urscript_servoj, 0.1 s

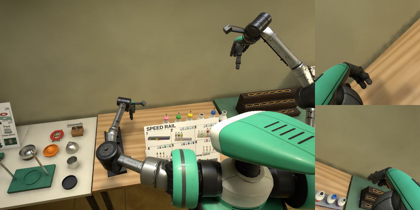R joints 137 17 -78 63 -94 106 -129, 496 -57 606, 0 0 -100, 100 -9 0, 96, tips 15 -12 123, 21 106 124, 4 106 125, -13 107 122, -28 104 102. L joints 66 69 -58 80 74 -56 10, 588 459 169, 1 -1 -100, -100 -2 -1, 44, tips 15 -17 125, 24 -76 125, 6 -76 125, -10 -40 66, -22 -39 59. Torso joints 281. Base. Camera -322 283 1049, 75 1 -66, 1 -100 0
servoj([2.3851, 0.2895, -1.3684, 1.1072, -1.6356, 1.8504, -2.2593]) # right
rq_move(0) # right
set_thumb([0.015, -0.012, 0.123]) # right
set_index([0.021, 0.106, 0.124]) # right
set_middle([0.004, 0.106, 0.125]) # right
set_ring([-0.013, 0.107, 0.122]) # right
set_little([-0.028, 0.104, 0.102]) # right
servoj([1.1543, 1.2116, -1.0155, 1.3892, 1.2886, -0.9724, 0.1790]) # left
rq_move(138) # left
set_thumb([0.015, -0.017, 0.125]) # left
set_index([0.024, -0.076, 0.125]) # left
set_middle([0.006, -0.076, 0.125]) # left
set_ring([-0.010, -0.040, 0.066]) # left
set_little([-0.022, -0.039, 0.059]) # left
set_torso([0.281])
set_base([0.000, 0.000, 0.0000])

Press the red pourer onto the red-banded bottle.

servoj([1.0938, 1.2181, -1.0029, 1.2602, 1.3645, -0.8912, 0.0428]) # left
rq_move(140) # left
set_ring([-0.010, -0.040, 0.065]) # left
set_little([-0.021, -0.039, 0.059]) # left
set_base([0.000, 0.000, 0.0001])
